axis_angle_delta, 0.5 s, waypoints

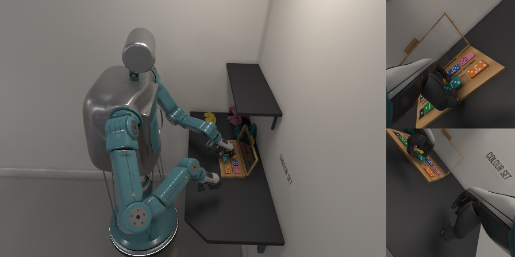R 402 -216 73, 0 0 -100, 97 25 0, 23, tips 16 21 106, 16 73 108, 6 44 74. L 498 36 30, 0 0 -100, -100 -8 0, 11, tips 17 -28 107, 18 -64 108, 7 -44 65. Base. Camera 322 -902 961, 0 79 -61, 100 2 3

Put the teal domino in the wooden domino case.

right position: 0.0 0.0 0.0; gripper: 2.3; thumb: 0.0 0.0 0.0; index: 0.0 0.0 0.0; middle: 0.0 0.0 0.0
left position: 0.8 -1.2 -1.3; rotation: -0.65 -0.70 -0.30 0.3; gripper: 0.0; thumb: 0.0 -0.1 -0.1; index: 0.1 0.5 -0.2; middle: 0.0 0.0 0.0
